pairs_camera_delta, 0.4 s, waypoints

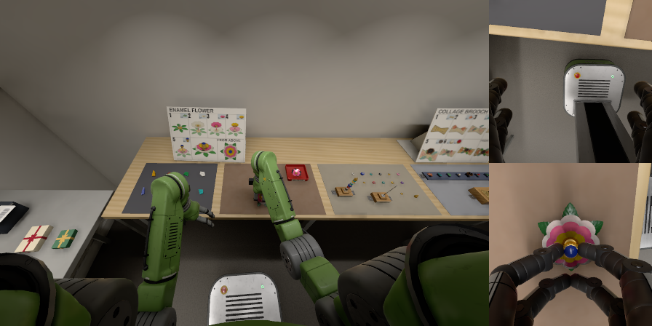R 71 155 782, 0 63 78, -6 78 -63, 11, tips 18 -13 147, 18 14 146, -18 5 144, -18 -6 144. L -201 229 637, 0 63 78, 100 -5 4, 126, tips 18 74 147, 18 -74 147, -18 -74 147, -18 74 147. Base. Camera 743, 0 -63 -78

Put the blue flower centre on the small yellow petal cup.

R: position x=+9 y=-9 z=+11 rotation rx=-0.1 ry=+34.1 rz=+42.5 grip=-11 thumb thumb_x=+0 thumb_y=+11 thumb_z=-4 index index_x=+0 index_y=-15 index_z=-6 middle middle_x=+0 middle_y=-8 middle_z=-4 ring ring_x=+0 ring_y=+8 ring_z=-3 | L: position x=+0 y=+0 z=+0
